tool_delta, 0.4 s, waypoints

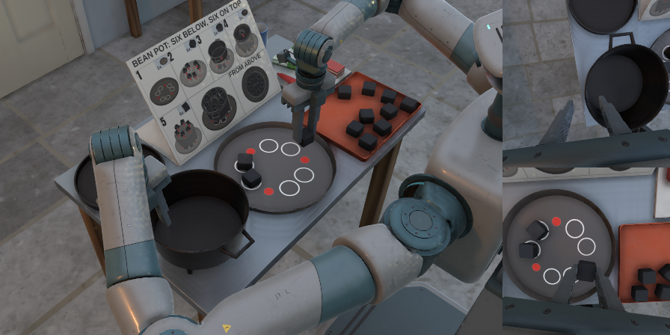R 136 947 982, 0 100 1, 80 0 60, 37. L -197 875 628, 8 99 9, 66 -13 74, 54. Base. Camera 1040, 0 74 67, 100 0 0

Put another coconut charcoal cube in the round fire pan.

R443414528501499519464 L500500500 B500500500
